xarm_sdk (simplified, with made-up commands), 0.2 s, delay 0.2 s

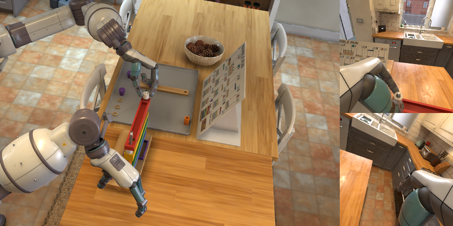R 777 -553 288, 0 0 -100, 87 -50 0, 119, tips 21 -14 152, 30 130 154, 6 130 155. L 813 -42 270, 15 -55 -82, -97 -26 0, 7, tips 22 -38 153, 23 -77 155, 9 -55 84. Base. Camera 816 -1384 1345, 6 75 -65, 99 3 12
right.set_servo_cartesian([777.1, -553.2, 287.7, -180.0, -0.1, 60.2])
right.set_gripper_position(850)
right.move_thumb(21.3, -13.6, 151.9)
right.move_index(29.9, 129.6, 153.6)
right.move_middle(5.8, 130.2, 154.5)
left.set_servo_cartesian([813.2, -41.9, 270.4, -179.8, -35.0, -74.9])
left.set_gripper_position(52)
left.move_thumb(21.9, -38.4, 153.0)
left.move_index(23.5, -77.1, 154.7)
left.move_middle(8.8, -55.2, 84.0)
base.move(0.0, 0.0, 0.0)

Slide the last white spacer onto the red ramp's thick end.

right.set_servo_cartesian([776.7, -553.4, 287.7, -180.0, -0.2, 60.2])
right.move_thumb(21.2, -13.5, 151.9)
left.set_servo_cartesian([813.2, -41.9, 258.7, -180.0, -35.0, -75.0])
left.set_gripper_position(0)
left.move_thumb(22.0, -41.9, 152.1)
left.move_index(23.6, -73.7, 153.8)
left.move_middle(8.8, -55.0, 83.7)
base.move(0.1, -0.1, 0.0)
